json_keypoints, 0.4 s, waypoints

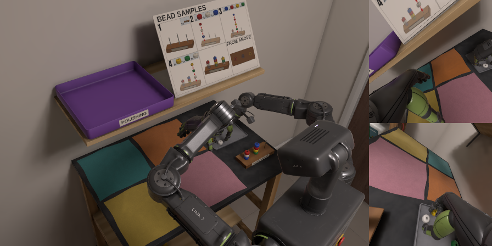R 559 -302 33, 0 0 -100, 54 84 0, 20, tips 15 22 125, 15 71 126, 6 43 73, -10 40 66, -22 39 59. L 488 -62 234, 0 0 -100, -100 0 0, 96, tips 15 12 123, 21 -106 124, 4 -106 125, -13 -107 122, -28 -104 102. Base. Camera -127 656 1119, 53 -55 -65, -71 -70 2
{"right": {"points": [559.6, -302.1, 152.7, 548.5, -318.3, 32.7, 569.9, -284.9, 32.7], "thumb": [14.9, 22.5, 124.5], "index": [14.9, 71.2, 125.7], "middle": [6.0, 43.2, 73.5], "ring": [-9.9, 40.3, 66.1], "little": [-21.7, 39.2, 59.1]}, "left": {"points": [488.2, -61.9, 353.6, 429.9, -61.7, 233.7, 545.9, -61.7, 233.5], "thumb": [15.0, 12.0, 123.1], "index": [21.1, -105.6, 124.2], "middle": [3.9, -106.2, 125.3], "ring": [-12.6, -106.9, 121.5], "little": [-28.2, -104.4, 102.2]}, "base": [0.0, 0.0, 0.000]}

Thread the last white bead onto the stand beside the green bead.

{"right": {"points": [559.9, -301.5, 143.4, 548.7, -317.9, 23.4, 570.4, -284.1, 23.5], "thumb": [15.1, 22.3, 124.5], "index": [14.6, 70.6, 125.6], "middle": [5.9, 43.2, 73.2], "ring": [-9.9, 40.4, 65.6], "little": [-21.6, 39.2, 59.1]}, "left": {"points": [487.6, -61.9, 353.7, 429.5, -61.8, 233.8, 545.5, -61.9, 233.7]}}
